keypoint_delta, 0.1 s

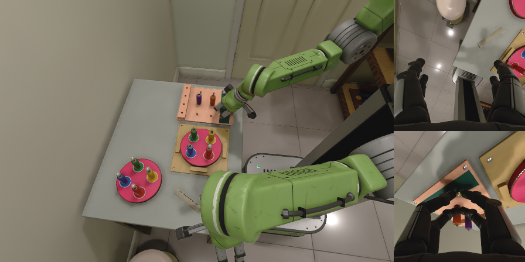R 97 664 495, -30 91 29, -69 0 -72, 8, tips 18 -12 146, 18 12 146, -18 7 143, -18 -6 144. L 49 532 57, 1 100 0, -26 0 96, 126, tips 18 74 147, 18 -74 147, -18 -74 147, -18 74 147. Base. Camera 696, -1 86 51, 100 1 0

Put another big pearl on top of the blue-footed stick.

R515504488467481515478481526t500508497i500489496m500495498r500505498 L500500500 B500500500
